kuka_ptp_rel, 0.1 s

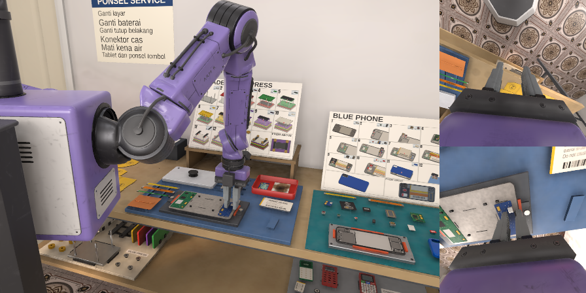R joints 153 32 -22 122 135 28 12, 366 -420 46, 0 1 -100, -32 -95 -1, 17. L joints 113 37 70 132 75 88 -115, 327 72 141, 0 0 -100, 0 100 0, 40. Torso joints 772. Camera -515 -399 527, 95 2 -32, 2 -100 1

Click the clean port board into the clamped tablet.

R: PTP_REL {A1 -0.22, A2 -0.23, A3 0.18, A4 0.40, A5 0.02, A6 -0.47, A7 0.54}
R: GRIP(0.0)
L: PTP_REL {A1 -0.03, A2 -0.09, A3 0.00, A4 -0.12, A5 0.02, A6 0.00, A7 -0.04}
